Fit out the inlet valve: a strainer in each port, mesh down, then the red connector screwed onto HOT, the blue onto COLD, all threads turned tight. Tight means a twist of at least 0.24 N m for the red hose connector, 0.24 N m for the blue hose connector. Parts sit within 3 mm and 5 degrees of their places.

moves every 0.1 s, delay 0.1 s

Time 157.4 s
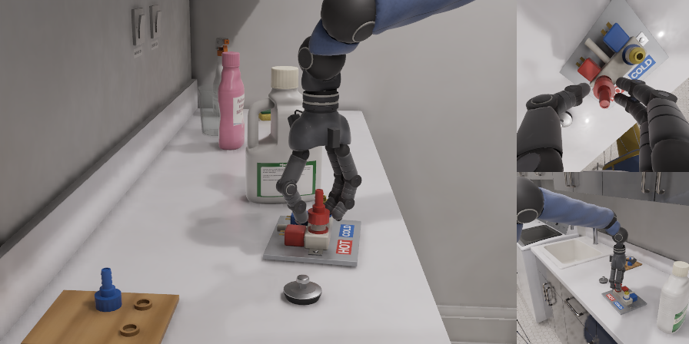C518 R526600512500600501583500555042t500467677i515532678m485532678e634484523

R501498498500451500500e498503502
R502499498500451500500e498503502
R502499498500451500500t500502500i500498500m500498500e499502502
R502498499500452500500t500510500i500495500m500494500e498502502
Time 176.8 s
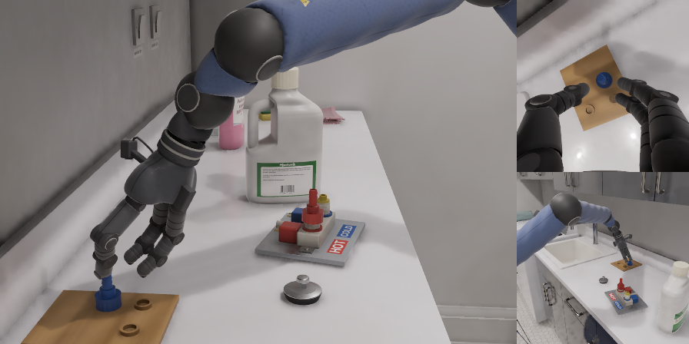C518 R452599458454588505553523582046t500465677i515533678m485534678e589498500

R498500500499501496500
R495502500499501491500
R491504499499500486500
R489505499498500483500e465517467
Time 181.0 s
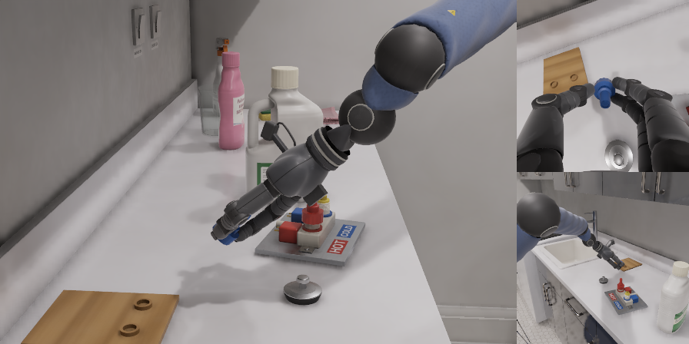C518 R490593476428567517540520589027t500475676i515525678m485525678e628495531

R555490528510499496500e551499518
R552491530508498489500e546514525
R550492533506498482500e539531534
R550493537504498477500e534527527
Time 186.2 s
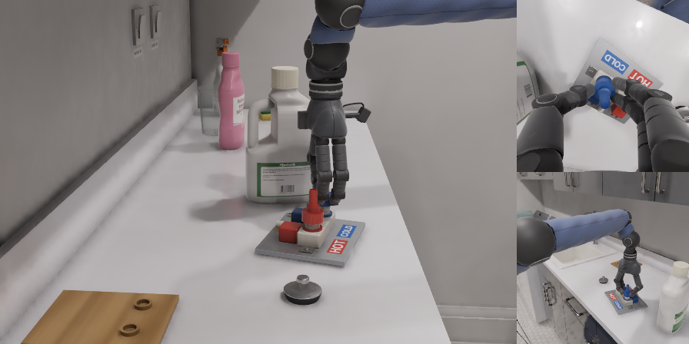C518 R530599533501600501509500400027t500475676i515524677m485525678e638507545

R500500498500550500500e499503502
R500500498500550500500e499503501
R500499498500550500500e499503501
R500500498500550500500e499503502
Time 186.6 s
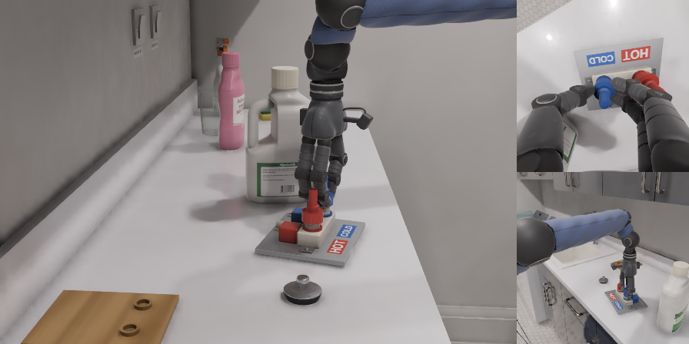C518 R531599533501600500441501419027t500475676i515524677m485525678e638507545

R500500498501550500500e499503502
R500500498501550500500e499503502
R500500498501550501500e499503502
R499500498500550501500e499503502
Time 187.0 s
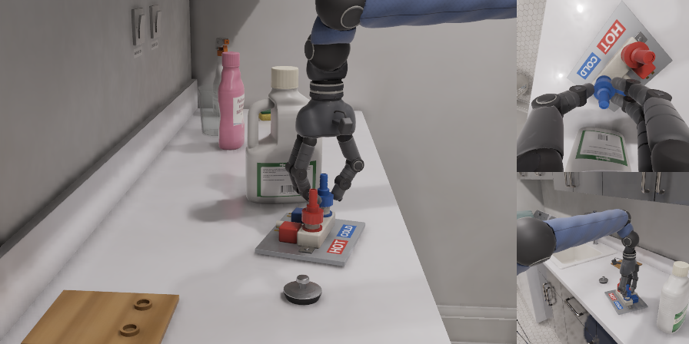C518 R531599532501600501402501479027t500474676i515523677m485524678e638507545

R500500499500550501500e499503501
R500500499500549500500e498503501
R500500498501550500500e498503502
R500500498501543500500t500511497i500492498m500491498e498502501
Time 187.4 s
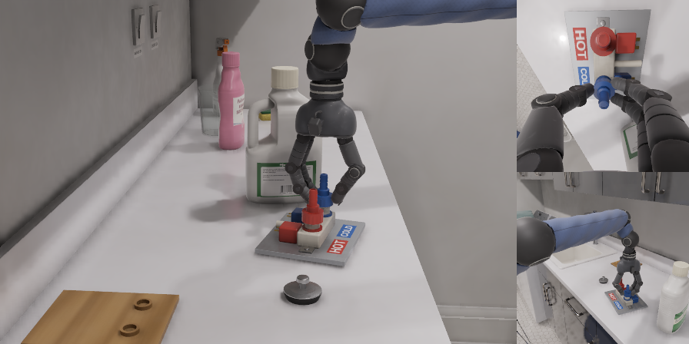C518 R530599532501600500412501548027t500474676i515523677m485524678e638507545

R500500499500523500500t500502500i500499500m500498500e500499499
Rt500499500i500501500m500501500
R501500499500499500500t500498500i500502500m500502500
R501500499500490500500t500497500i500503500m500503500e501498499
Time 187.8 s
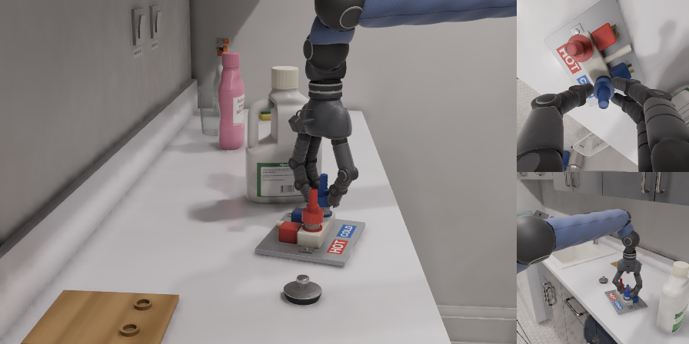C518 R530599532501600500437501578029t500473677i515524678m485525678e638506544

R501500499500473501500t500495500i500506500m500505500
R501498499500458501500t500495500i500506500m500505500e501494496
R502498499500452500500
R501497499500451500500t500499500e499492494
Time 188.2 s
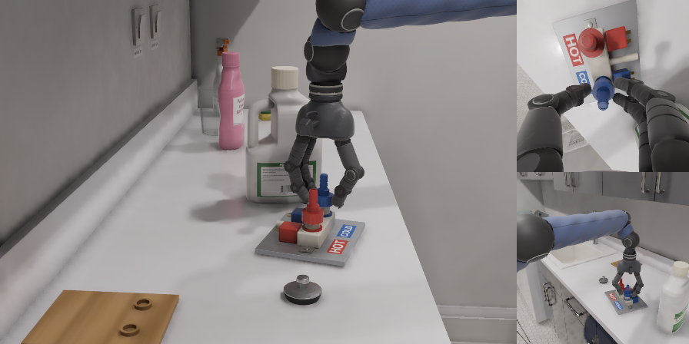C518 R530600532501600500419501559037t500469677i515528678m485529678e639504543

R501498500500452500500
R501498500500452500500e500492494
R500499499500451500500
R500498499500450500500e499492493
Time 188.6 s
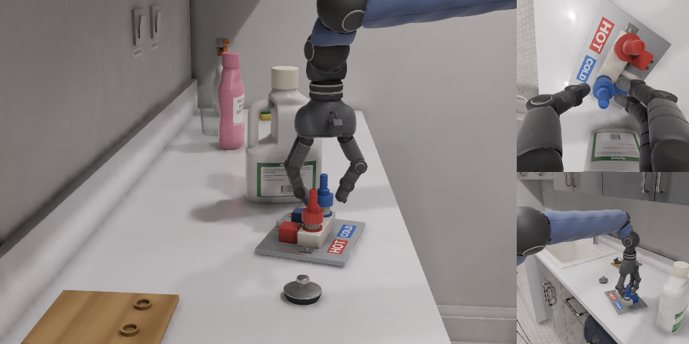C518 R530600533501600500402501482042t500467677i515531678m485532678e639500540

R500498499499449500500
R500498499499449500500e499490492
R500498499500450501500
R500498499500450500500e498490491
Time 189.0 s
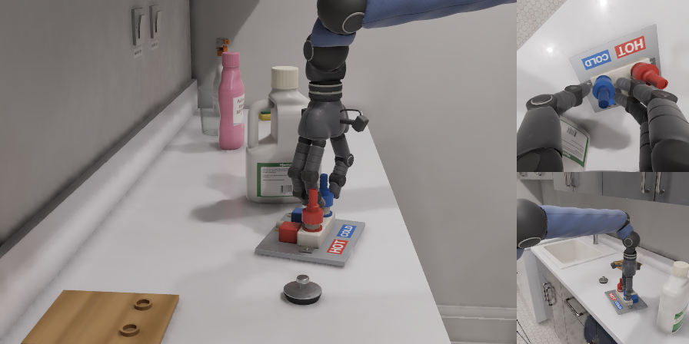C518 R530600533501600500440500420042t500467677i515531678m485532678e639495537

R500498500500451500500
R499498499500452500500e497499497
R500499498500452500500
R500499499499452500500e498504502
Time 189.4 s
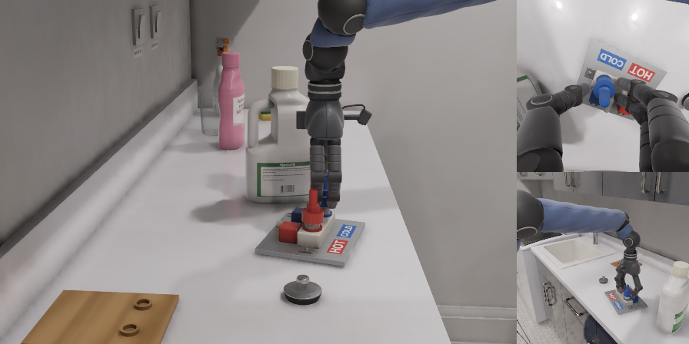C518 R530599533501600500508500400042t500467677i515531678m485532678e639491533

R500498498499451500500e498504503
R500499498499451500500e498504503
R500499498500452500500e497502501
R500498498500451501500e498502501
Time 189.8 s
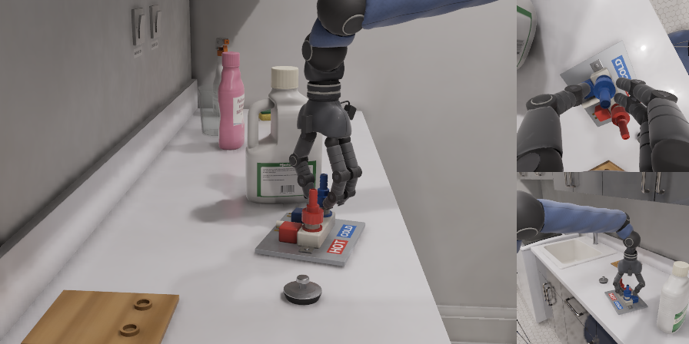C518 R530599533501600500564499423042t500467677i515531678m485532678e639492533

R500498497500451501500e498502501
R501498498500451500500e498502501
R501499498500451500500e497502501
R501499498499451500500e498503501
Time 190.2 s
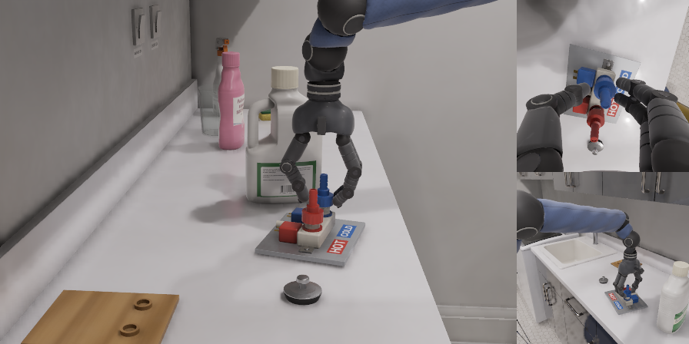C518 R529599533501600500600499493042t500467677i515531678m485532678e639492533

R501498498499452500500e498503501
R501498498500452500500e498502501
R501498497500451500500e498502502
R501499497500451500500e499502502
